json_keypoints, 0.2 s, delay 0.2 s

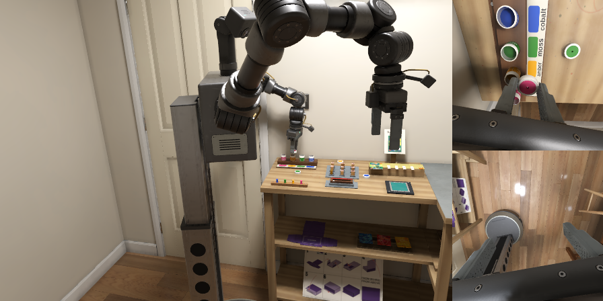R 440 -456 1334, 0 0 -100, 0 -100 0, 110. L 349 592 950, -9 5 -99, -48 -88 0, 32. Base. Camera 117 -1307 1611, -7 94 -32, 100 5 -8
{"right": {"points": [440.0, -455.7, 1454.2, 440.0, -390.7, 1334.2, 440.0, -520.7, 1334.2]}, "left": {"points": [360.2, 585.6, 1069.6, 336.7, 569.1, 950.2, 361.6, 615.1, 950.4]}, "base": [0.0, 0.0, 0.000]}

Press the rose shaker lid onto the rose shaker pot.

{"right": {"points": [439.8, -455.7, 1454.2, 439.8, -390.8, 1334.2, 439.9, -520.8, 1334.2]}, "left": {"points": [312.3, 633.4, 1072.0, 295.0, 618.9, 952.6, 305.8, 655.7, 952.7]}, "base": [-0.1, 0.0, 0.000]}
